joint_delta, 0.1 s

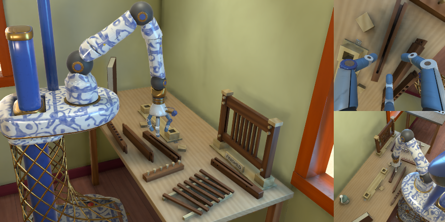R joints 15 44 9 127 -50 12 -147, 404 -59 803, 1 -6 -100, -99 -14 0, 62, tips 0 -39 147, 33 19 146, -33 19 146. Torso joints 591. Base. Camera -57 -1470 1635, 30 85 -44, 95 -32 4

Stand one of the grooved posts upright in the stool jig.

R526545514480463483450501t500500500i500500500m500500500
